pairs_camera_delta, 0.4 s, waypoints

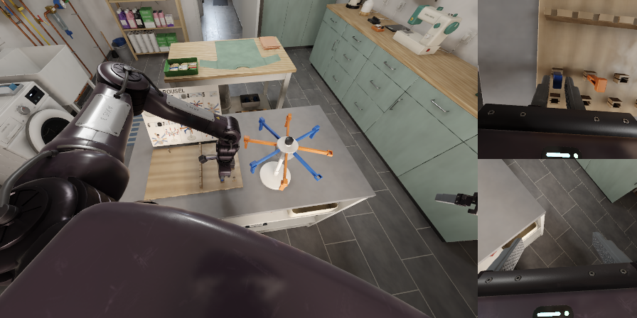R 571 117 383, 40 12 91, 86 29 -42, 110. L -80 71 745, -17 55 81, -14 -83 53, 23. Base. Head 22 57. Camera 1611, 0 -54 -84

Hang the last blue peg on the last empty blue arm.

R: position x=+0 y=+0 z=+0 | L: position x=+0 y=-2 z=-4 grip=-23 | base forward=+0 left=+0 turn_left=+0.0 | head pan=+0.2 tilt=+0.0
